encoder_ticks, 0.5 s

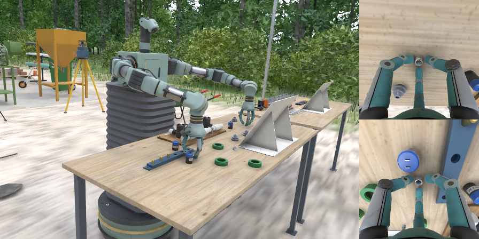R joints 86 30 -105 62 -111 87 38, 618 -260 24, 0 -1 -100, -85 53 -1, 28, tips 0 -22 146, 19 11 146, -19 11 146. L joints 75 59 -85 70 -123 95 -75, 526 491 24, 0 0 -100, 54 -84 0, 28, tips 0 22 146, 19 -11 146, -19 -11 147. Torso joints 348. Base. Camera 1301 -1280 484, -59 77 -24, 79 62 6
3023,2389,857,2751,783,3039,2482,28,0,-22,146,19,11,146,-19,11,146,2896,2718,1080,2843,646,3127,1200,28,0,22,146,19,-11,146,-19,-11,147,348,0,0,2048

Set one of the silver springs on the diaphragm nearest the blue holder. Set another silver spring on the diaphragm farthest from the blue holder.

3014,2386,858,2742,783,3031,2481,15,0,-16,145,14,8,145,-13,8,146,2888,2714,1080,2839,644,3117,1205,16,0,15,146,15,-9,146,-14,-8,147,348,0,0,2048
